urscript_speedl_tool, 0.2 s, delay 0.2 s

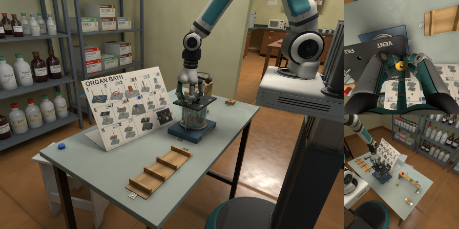R 86 372 929, 0 100 0, -99 0 15, 23, tips 0 -19 146, 19 -6 147, 12 15 146, -11 16 146, -19 -6 146. Base. Camera 552, 2 43 90, 100 -5 0

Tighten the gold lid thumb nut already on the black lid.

speedl(in_tool([0.002, -0.001, 0.001, 0.00, 0.00, 1.95]), a=5)
rq_move(241)
set_thumb([0.000, 0.000, 0.000])
set_index([0.000, 0.000, 0.000])
set_middle([0.000, 0.000, 0.000])
set_ring([0.000, 0.000, 0.000])
set_little([0.000, 0.000, 0.000])
set_base([0.000, 0.000, 0.00])
